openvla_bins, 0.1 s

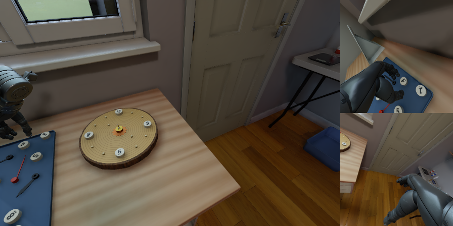R 389 13 138, 1 75 66, 5 -66 75, 96, tips 15 -12 123, 21 106 124, 4 106 125, -13 107 122, -28 104 102. L -518 72 530, 2 76 65, 100 -7 6, 38, tips 15 -20 125, 24 -73 126, 6 -74 126, -9 -40 66, -21 -39 59. Base. Head 3 29. Camera 466, -1 -76 -65

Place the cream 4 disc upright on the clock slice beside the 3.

128 128 128 128 128 128 255 128 128 128 128 128 128 128 128 128 128 128 128 128 128 128 125 133 132 128 131 130 101 128 128 128 128 128 128 128 128 128 128 128 128 128 128 128 128 128 128 128 128
